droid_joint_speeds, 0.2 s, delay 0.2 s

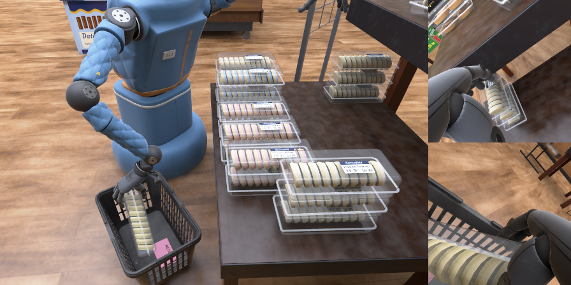R joints 84 59 -117 91 -124 75 -11, 427 -490 294, -7 3 -100, -44 -90 0, 66, tips 16 5 123, 27 88 125, 6 88 124, -16 88 121. L joints 148 23 -94 72 76 -107 87, 746 212 899, 0 0 -100, -68 -73 0, 96, tips 17 32 109, 31 -125 110, 6 -126 111, -20 -126 108. Torso joints 15. Camera 1122 -828 1144, -50 60 -62, 77 64 0

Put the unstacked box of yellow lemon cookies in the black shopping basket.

[-0.30, -0.27, 0.00, -0.38, -0.04, -0.22, 0.10, 0.46, 0.000, 0.000, 0.000, 0.000, 0.000, 0.000, 0.000, 0.000, 0.000, 0.000, 0.000, 0.000, 0.00, 0.00, 0.00, 0.00, 0.00, 0.00, 0.00, 0.00, 0.000, 0.000, 0.000, 0.000, 0.000, 0.000, 0.000, 0.000, 0.000, 0.000, 0.000, 0.000, 0.000]
